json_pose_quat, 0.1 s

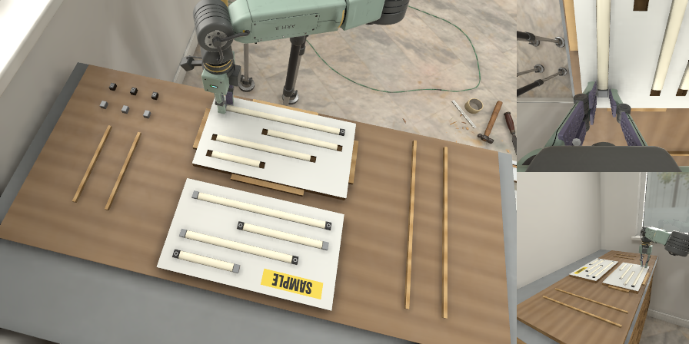R 549 37 56, 0 0 -100, 100 8 0, 22. Base. Camera 971 246 737, -36 -9 -93, -31 95 3
{"arm": {"position": [0.549, 0.037, 0.056], "rotation": [0.000, 0.677, 0.736, 0.001], "gripper": 0.022}, "base": [0.000, 0.000, 0.000]}

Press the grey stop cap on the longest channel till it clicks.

{"arm": {"position": [0.549, 0.038, 0.063]}}
